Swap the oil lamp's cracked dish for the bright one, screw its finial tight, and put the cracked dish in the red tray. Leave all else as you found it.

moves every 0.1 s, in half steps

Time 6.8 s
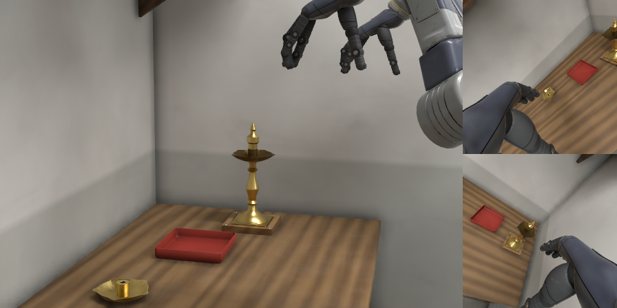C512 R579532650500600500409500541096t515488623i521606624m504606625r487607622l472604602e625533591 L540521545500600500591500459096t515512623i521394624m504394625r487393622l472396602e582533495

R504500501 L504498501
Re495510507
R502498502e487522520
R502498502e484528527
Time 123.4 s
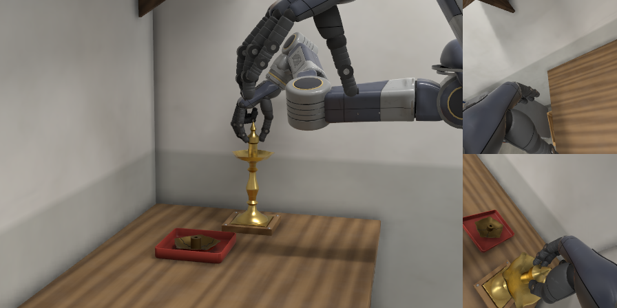C512 R514575669500600500401500489023t515528624i524566625m506567625r490540565l478539558e541545604 L519520447500600500600500507096t515512623i521394624m504394625r487393622l472396602e580533423

Rt502522493i498489497m500490496r500500497l501501497
Ri498489497m500489496r500500497l501501498
Rt501521493r500500497l501501498
R502496498r500500497l500500498
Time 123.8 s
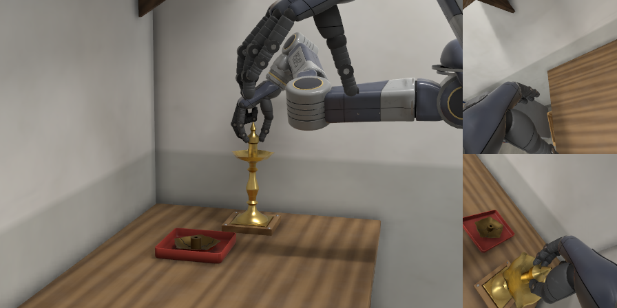C512 R514575669500600500401500489022t515528624i523565625m506566625r490540562l479540555e541545604 L519520447500600500600500507096t515512623i521394624m504394625r487393622l472396602e580533423

Rr500500497l500500498
hold
Rr500501497l500501498
hold
R502496498500504500500t502527491i498486496m500487495l500501498
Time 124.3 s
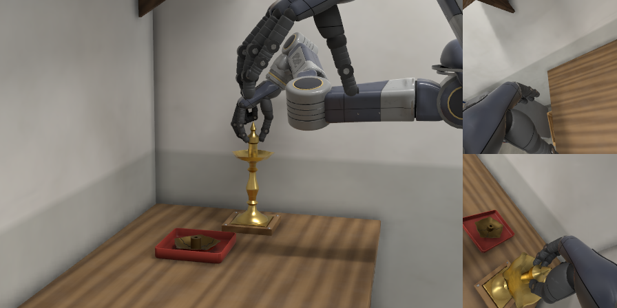C512 R514575669500600500401500489022t515528624i523565625m506566625r490541558l479541553e541545604 L519520448500600500600500507096t515512623i521394624m504394625r487393622l472396602e580533423

R502496498500522500500t504535485i498482494m499483493r500501499
R502496498500538500500t504536484i498482493m499482492
R502496498500544500500t505538483i497481493m499480492r499501499e495506458
R502496498500546500500r499501499
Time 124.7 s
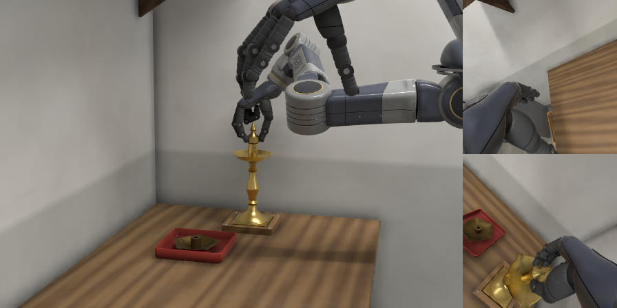C512 R514575669500600500401500513021t513529624i524564625m505566625r490542557l478541551e540547598 L519520447500600500600500507096t515512623i521394624m504394625r487393622l472396602e580533423

R502496500500546500500
R504498499502546500500
R504498499502546500500e501512457
R504496499500544500500t508536484m501481491r500501499
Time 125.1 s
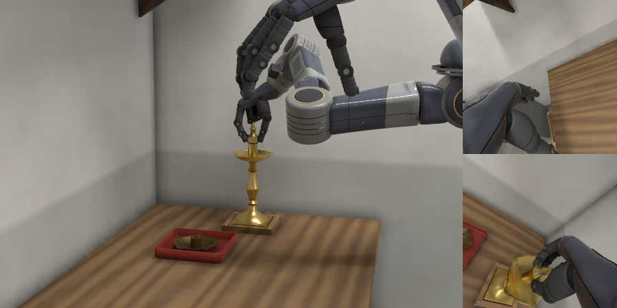C512 R514575668500600500411500546021t512529624i523564625m505566625r490542556l478541551e540549588 L519521447500600500600500508096t515512623i521394624m504394625r487393622l472396602e580533423

R504496499500544500500t508535485i498482494
R504498499500542500500
R504496499500524500500t507533486i497483494m499481492
R504496497500508500500t507532487i496484494m498482492
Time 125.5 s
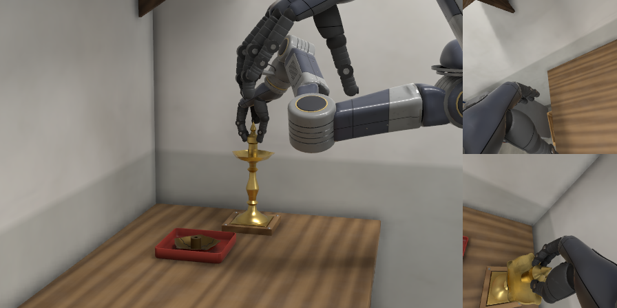C512 R514575669500600500427500569021t512529624i525563625m508567626r490543556l478541551e540552583 L519520447500600500600500507096t515512623i521394624m504394625r487393622l472396602e580533423

Rt508531488i496485495m498483493
Rt508530489
R504498499500502500500t508529489i497486495
R504498499500514498500
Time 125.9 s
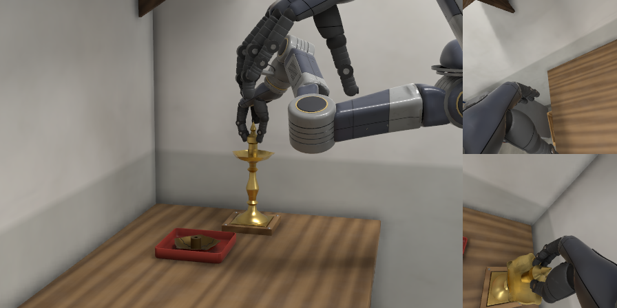C512 R514575668500600500428500569021t513529624i524564626m507566626r490543556l478541551e540552582 L519520447500600500600500507096t515512623i521394624m504394625r487393622l472396602e580533423

R504498499500526498500m499484493e503506481
R504498499500532500500
R504498499500532500500t508530488i497485494m499483493
R504498499500532500500
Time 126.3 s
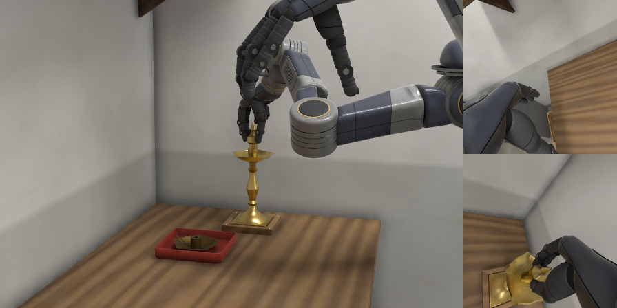C512 R514575669500600500442500582021t513529624i524564626m507567626r490543556l478541551e541554579 L519520447500600500600500507096t515512623i521394624m504394625r487393622l472396602e580533423

R506498499500530500500
Rt509532487i497483494m499482492
R504498499500506498500t510533486m499481492
Rt510534486
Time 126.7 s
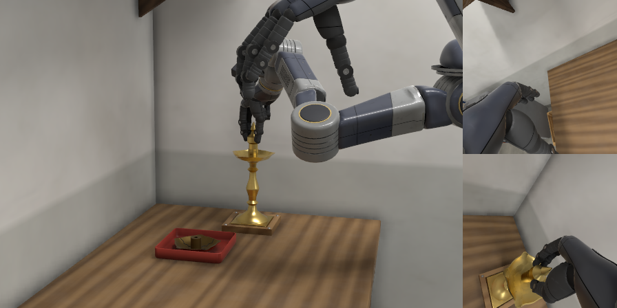C512 R514575668500600500456500590021t513529624i524564625m507567626r490543556l478541551e541556578 L519520447500600500600500507096t515512623i521394624m504394625r487393622l472396602e580533423

hold
R506496499500506500500t511536484i497481493m498480491
R506498499500522500500t511537483m498479490
R506498499500536500500
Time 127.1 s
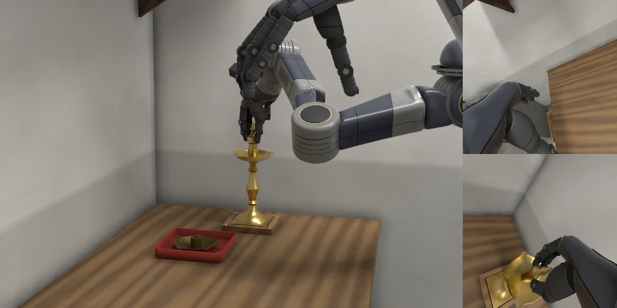C512 R514575668500600500460500592021t513529624i524564625m506567626r490543556l478541551e542556578 L519520447500600500600500507096t515512623i521394624m504394625r487393622l472396602e580533423

R506498499500544498500t511538482i496480492e501504496
R504498499500542498500
R504498499500526500500
Rt516537483i497482493m499478490
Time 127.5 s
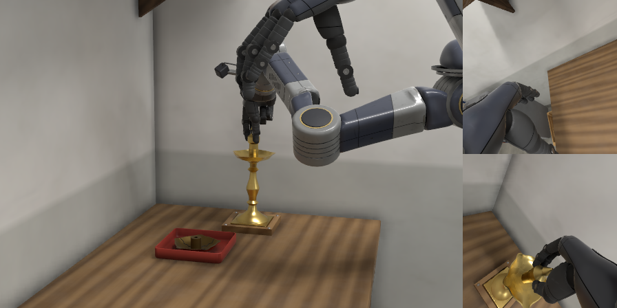C512 R513575668500600500487500599020t509529624i524563625m506567626r490543556l478541551e542557577 L519521447500600500600500507096t515512623i521394624m504394625r487393622l472396602e580533423

hold
hold
R506498499498522500500t517536483i496483493m498479490
R504498499498538500500t517535484
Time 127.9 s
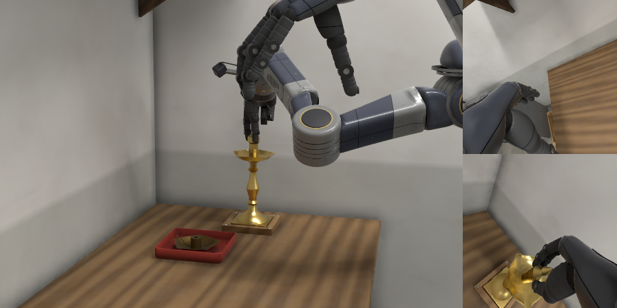C512 R514575668499600500494500600020t510529624i525562625m507567626r490543556l478541551e542557577 L519520447500600500600500507096t515512623i521394624m504394625r487393622l472396602e580533423

R504498501500528498500
Rt519535484i497483494
hold
Rt520536483
R506498499498506500500
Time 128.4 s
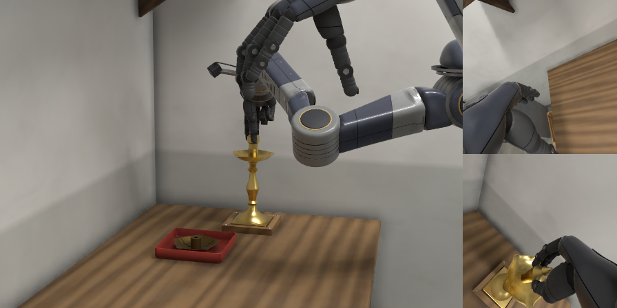C512 R513575669500600500504500600020t511529624i525563625m506567625r490543556l478541551e542558578 L519520447500600500600500507096t515512623i521394624m504394625r487393622l472396602e581533423

R506498499498516500500t519534484i495483493m499480491
R506498499500528500500
R506498499500532498500
R506498499498530498500t506530486m500479490
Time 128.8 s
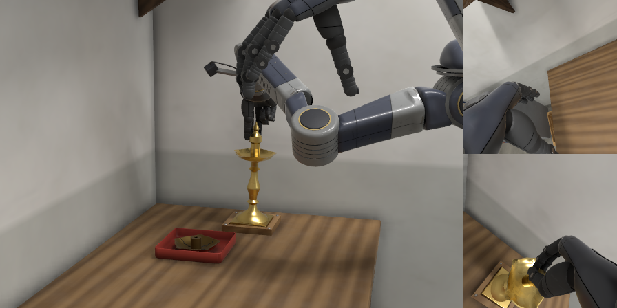C512 R514575669500600500520500598000t530551616i521554622m505555621r490543556l478541551e541558580 L519520448500600500600500507096t515512623i521394624m504394625r487393622l472396602e580533423

R504498497498518500500t490510496i500493497m500494497
R503498495500508500500t488505500i500493498m500495499
Rt489504500
R503500495t489502501i500493499m500496500
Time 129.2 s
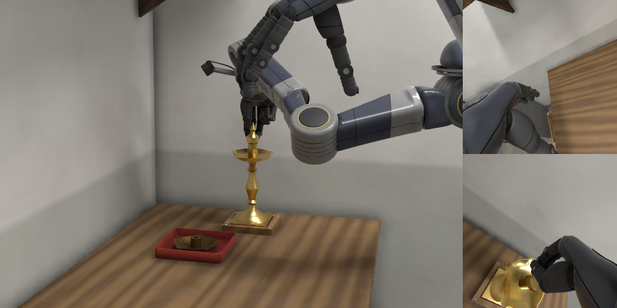C512 R514574669500600501529499596000t530555615i521553622m505553621r490543556l478541551e541557582 L519520448500600500600500507096t515512623i521394624m504394625r487393622l472396602e580533423

Rt488497503i501495499m500497500
Rt487492505i502498500m501500501
R502502500t486490505i502500500m501501501
R502502502t486489506i501501501m500502502
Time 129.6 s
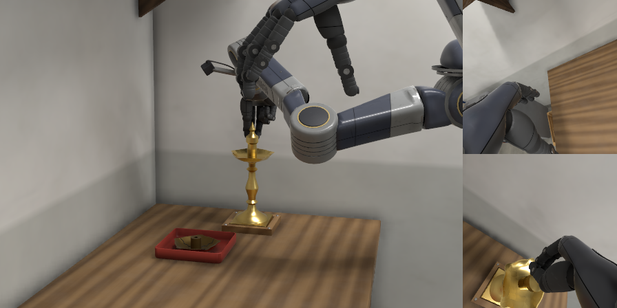C512 R514574669500600501529499596000t530552617i522554624m506553623r490543556l478541551e541557582 L519520447500600500600500507096t515512623i521394624m504394625r487393622l472396602e580533423

R503502504498498500500t485488506i501501501m500502502r500500501l500500501
R503502506t485486506i501504501m500504502r500499502l500500502
R503502508t486486505r500499503l501499503
R503500508t486482506i501505501m500505501r500498509l501498507e499494504
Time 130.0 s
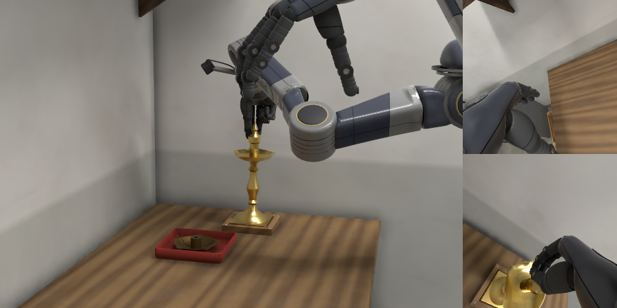C512 R513574671500600500529500596000t524547621i523559625m506557625r490542558l478541553e541556584 L519520447500600500600500507096t515512623i521394624m504394625r487393622l472396602e580533423

R505502505t488483504e497492507
R505504503t489483503m500502500r500499505
R504506501t490483503r500500502l500500502
Rt491485502
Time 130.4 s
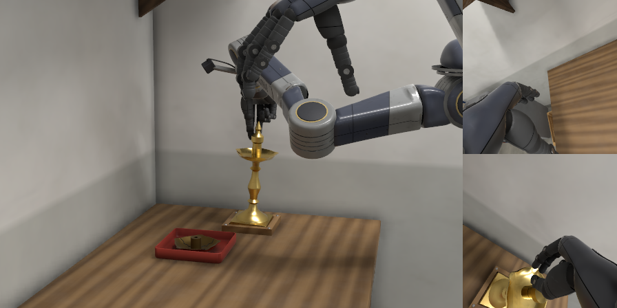C512 R514574673500600500529500596011t515535624i523560626m506560625r490540566l479539559e541555585 L519520447500600500600500507096t515512623i521394624m504394625r487393622l472396602e580533423

Rt493487502
R502498500500500500500
hold
Rt496493501
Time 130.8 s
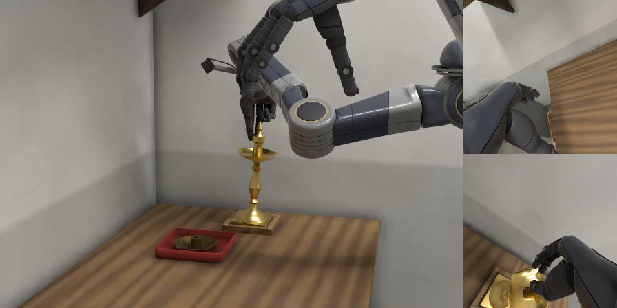C512 R513573673500600501529500596018t512527625i523560626m506560625r490541566l478539560e540555585 L519520448500600500600500507096t515512623i521394624m504394625r487393622l472396602e580533423

R505500495t497495500
Rt498500500
Rt498502499
R502500502t498504499
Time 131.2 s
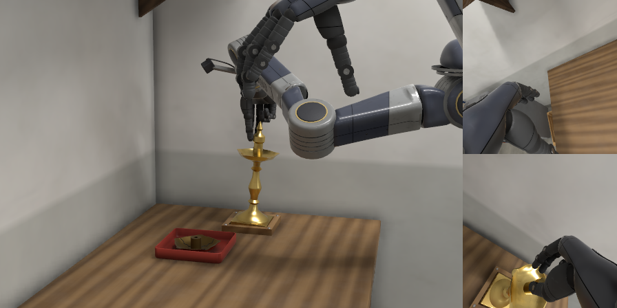C512 R513573673499600501529500596020t513526626i523560626m506560625r490541566l478539560e541555585 L519520447500600500600500508096t515512623i521394624m504394625r487393622l472396602e581533423

R500500502t498505499
R499500504t499506499
R497498505t499507499
R497498507t499508499
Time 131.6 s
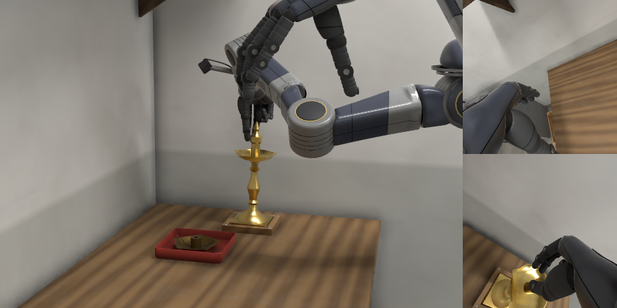C512 R512574673500600500529500596018t514527625i523560626m506560625r490541566l478539560e540555585 L519521447500600500600500508096t515512623i521394624m504394625r487393622l472396602e581533423

R497498507t498509498
R495498507t498509498
R495498507t498509498
R497500507t498507498
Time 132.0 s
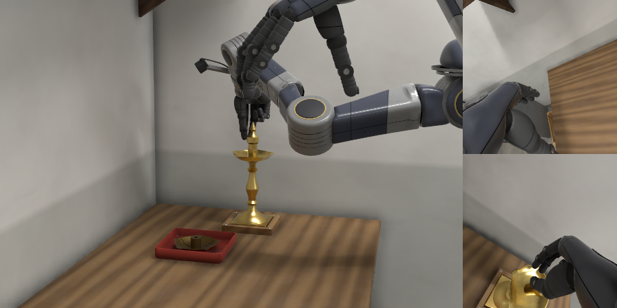C512 R510573674500600500529500596012t515534625i523560626m506560625r490541566l478539560e540554587 L519520447500600500600500507096t515512623i521394624m504394625r487393622l472396602e581533423

R497500507
R495500505t499500500
R494500503t501497501
Rt501496501
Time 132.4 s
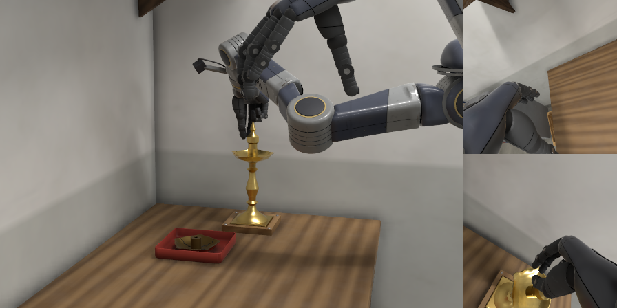C512 R508574675500600500529500596008t514537624i523560626m506560625r490541566l478539560e540553589 L520520447500600500600500507096t515512623i521394624m504394625r487393622l472396602e580533423

R500498500
Rt501498500
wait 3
R502500502
R502502502
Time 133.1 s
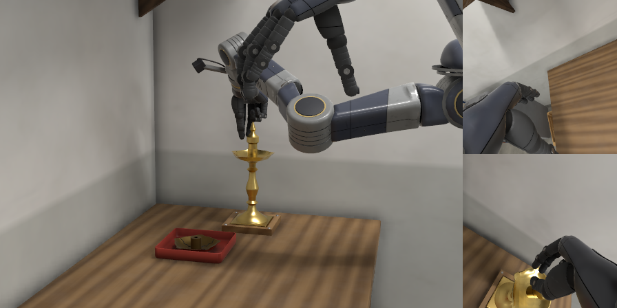C512 R508573675500600500529500596012t515534624i523560626m506560625r490541566l478539560e540553589 L519520447500600500600500507096t515512623i521394624m504394625r487393622l472396602e580533423

R502502502
hold
hold
R502482500
R502462500
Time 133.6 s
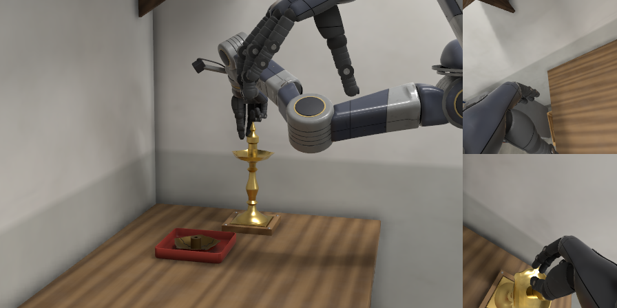C512 R508573675500600500529500596012t515534624i523560626m506560625r490541566l478539560e540553589 L519520447500600500600500507096t515512623i521394624m504394625r487393622l472396602e580533423

R504446501
R504440499t500495500i500504499m500504500
R508438497500498500500t500487500i500513499m500513500e497458505
R511446492502492502500t500480500i500520500m500520500
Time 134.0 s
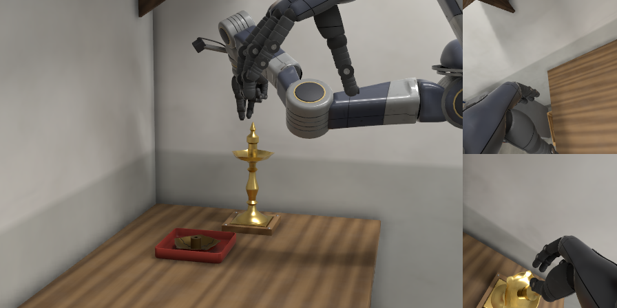C512 R508560675500600500528500596021t515529624i523565625m506565625r490541566l478539560e539545591 L519520447500600500600500507096t515512623i521394624m504394625r487393622l472396602e580533423

R517466481505482503500t500476500i500524500m500524500
R524484472507472503500i500517500
R527494467509466503500t500490500
R529498467511466502500
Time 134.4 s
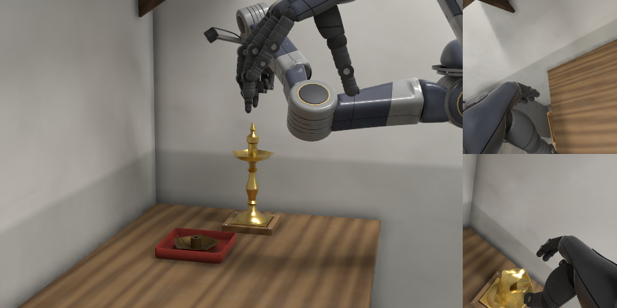C512 R512555670497600505509495599068t515505624i524589625m506588625r490541566l478539560e540547581 L519520447500600500600500507096t515512623i521394624m504394625r487393622l472396602e580533423

R531498466511466504500
R531498466509466505500e513514445
R531500466509466503500e514506449
R531500466509466503500
